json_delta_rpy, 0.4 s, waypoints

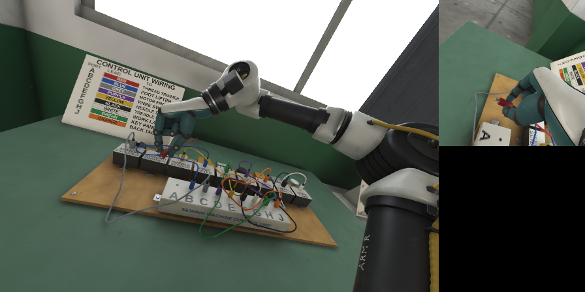R 509 -262 191, -9 19 -98, 81 58 4, 2, tips 16 34 125, 17 58 126, 7 45 64, -10 43 57, -21 41 52. Base. Head -52 10. Camera 267 -78 372, 48 -78 -41, -72 -61 33

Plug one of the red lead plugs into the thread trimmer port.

{"arm": {"position": {"x": -6.3, "y": 9.4, "z": 1.0}, "rotation": {"roll": 0.0, "pitch": 0.0, "yaw": 0.3}, "grip": 0.00, "thumb": {"thumb_x": 0.5, "thumb_y": 7.4, "thumb_z": -2.0}, "index": {"index_x": 0.2, "index_y": -7.9, "index_z": -2.4}, "middle": {"middle_x": 0.0, "middle_y": 0.0, "middle_z": 0.1}, "ring": {"ring_x": -0.1, "ring_y": -0.3, "ring_z": -0.8}, "little": {"little_x": -0.2, "little_y": 0.6, "little_z": -0.5}}, "base": {"forward": 0.0, "left": -0.1, "turn_left": 0.0}}
